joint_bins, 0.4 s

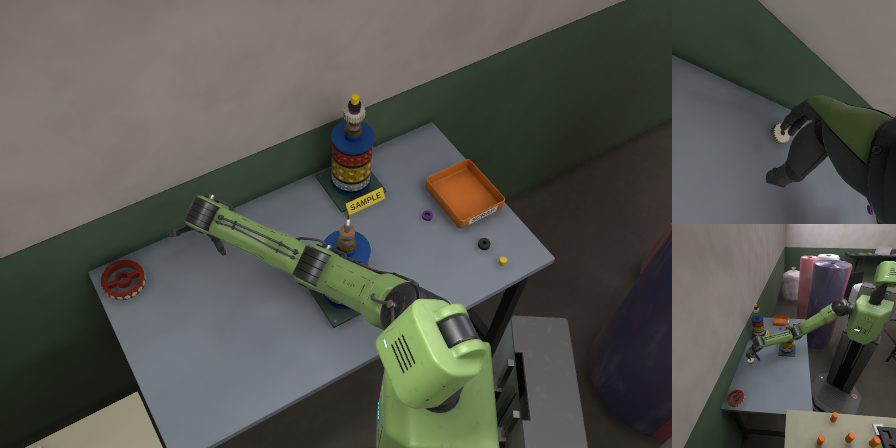R joints 38 38 58 -93 51, 515 -565 115, -21 10 -97, 20 -97 -14, 67, tips 15 5 125, 23 88 125, 6 87 126, -10 40 66. Torso joints 663. Base. Camera 203 430 1590, 1 -58 -81, -100 -5 2

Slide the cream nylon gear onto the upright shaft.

120 136 93 171 156 179 128 128 128 128 128 128 128 128 128 128 128 128 128 128 128 128
